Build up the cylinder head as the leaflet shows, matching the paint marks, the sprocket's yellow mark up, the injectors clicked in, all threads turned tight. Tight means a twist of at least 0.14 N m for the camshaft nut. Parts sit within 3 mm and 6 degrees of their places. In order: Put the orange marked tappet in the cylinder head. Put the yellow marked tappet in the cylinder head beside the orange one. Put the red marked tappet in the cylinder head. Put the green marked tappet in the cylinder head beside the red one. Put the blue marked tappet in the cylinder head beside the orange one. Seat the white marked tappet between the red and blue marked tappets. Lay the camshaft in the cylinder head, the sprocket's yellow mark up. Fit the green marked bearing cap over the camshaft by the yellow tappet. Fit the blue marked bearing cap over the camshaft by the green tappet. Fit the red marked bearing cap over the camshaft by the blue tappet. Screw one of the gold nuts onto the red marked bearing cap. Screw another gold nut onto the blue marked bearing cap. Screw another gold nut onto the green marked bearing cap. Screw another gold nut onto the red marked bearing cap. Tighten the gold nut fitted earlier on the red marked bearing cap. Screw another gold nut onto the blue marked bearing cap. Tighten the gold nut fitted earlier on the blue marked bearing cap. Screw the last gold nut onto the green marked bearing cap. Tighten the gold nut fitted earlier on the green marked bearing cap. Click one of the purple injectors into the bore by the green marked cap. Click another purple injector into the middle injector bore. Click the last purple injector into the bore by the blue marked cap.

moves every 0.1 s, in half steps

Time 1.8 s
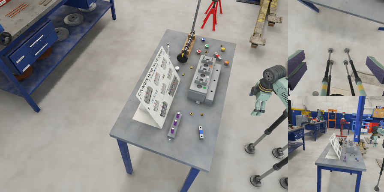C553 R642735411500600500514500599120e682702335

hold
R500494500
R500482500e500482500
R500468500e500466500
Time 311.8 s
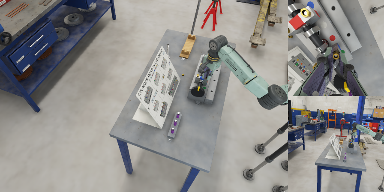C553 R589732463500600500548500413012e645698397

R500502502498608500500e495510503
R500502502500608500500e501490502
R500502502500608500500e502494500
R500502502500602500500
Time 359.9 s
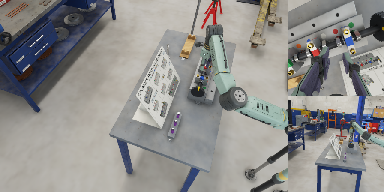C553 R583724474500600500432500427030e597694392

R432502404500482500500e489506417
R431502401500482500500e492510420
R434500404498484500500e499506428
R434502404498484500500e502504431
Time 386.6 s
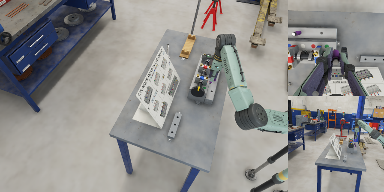C553 R592716448500600500463500407014e604682363

R565522565500502500500e483516556
R543534543e478530540
R522552522e480534514
R505564505e485532494
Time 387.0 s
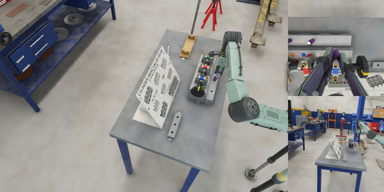C553 R602722458500600500463499407014e600687371

R498574500e485536486
R498580500e484538488
R500566500e488530491
R500544500e492520492
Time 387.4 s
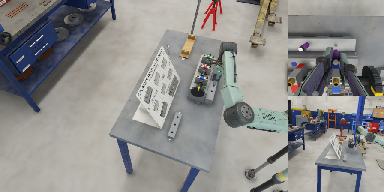C553 R602739458500600500463500407014e597694369

R500524498e497510495
hold
hold
hold
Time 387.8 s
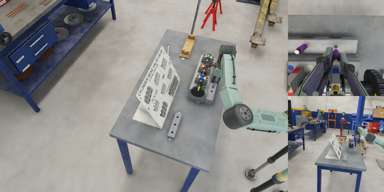C553 R602742458500600500463500407014e597695369

R500510500
R500524500
R500532500
R500534500
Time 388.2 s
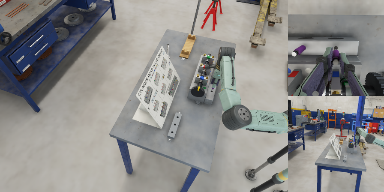C553 R602746458500600500463500407014e596697369

R500532500e495512495
R500530500e497510495
R500530500e497510495
R500530500
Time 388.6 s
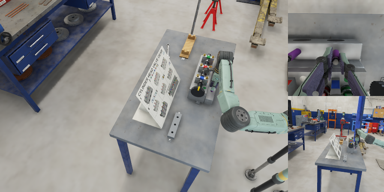C553 R602752458500600500463500407014e595700368

R500528500
R500532500
hold
R500534500
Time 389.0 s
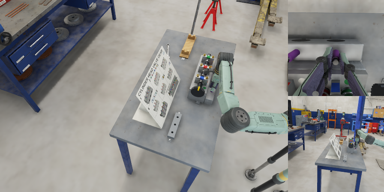C553 R603754458499600501463500407014e595701368

hold
hold
R500522500
R500512500
R500504500
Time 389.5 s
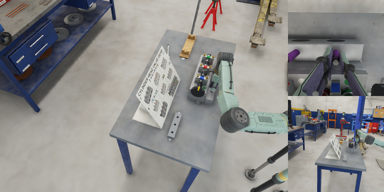C553 R602754458499600500463500407014e595701368

R500496500
R500494500
Re502492500
hold
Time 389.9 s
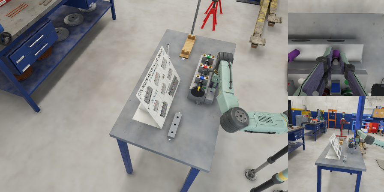C553 R602754458500600500463500407014e595701368

hold
R502494500500500500510
hold
hold
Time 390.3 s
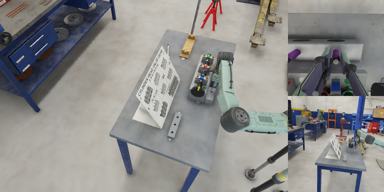C553 R603753458500600500463500407023e595700368

hold
hold
hold
hold
R500482500
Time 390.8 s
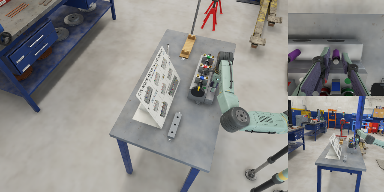C553 R603753458500600500463500407025e595700368

R500458500
R500432500e510468500
R498414500e515456506
R500408500e517456508
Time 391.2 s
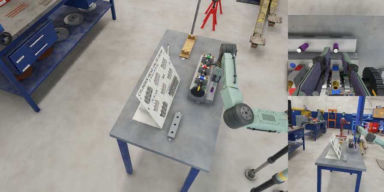C553 R602737458500600500463500407025e597694369

R504416499500500500535e515464508
R520420492e518460502
R543422482e520460494
R566428472e522460487
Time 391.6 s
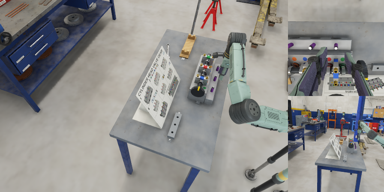C553 R607722456500600501463500407038e601686369

R577442469e522464485
R564470472e516478485
R541498483e505494489
R518508492e501500494
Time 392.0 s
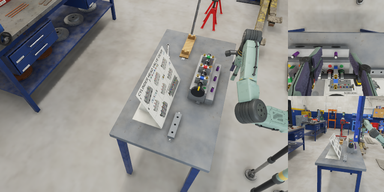C553 R621714450499600501463500407060e604681366

R507504497
hold
R500500500
hold
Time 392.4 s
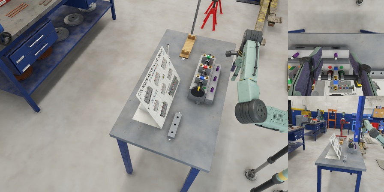C553 R621715450500600500463500407060e604681366

hold
hold
hold
hold
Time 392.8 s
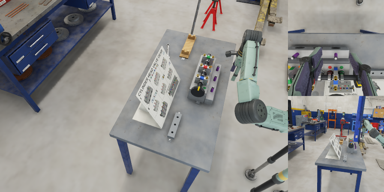C553 R621715450500600500463500407060e604681366

done
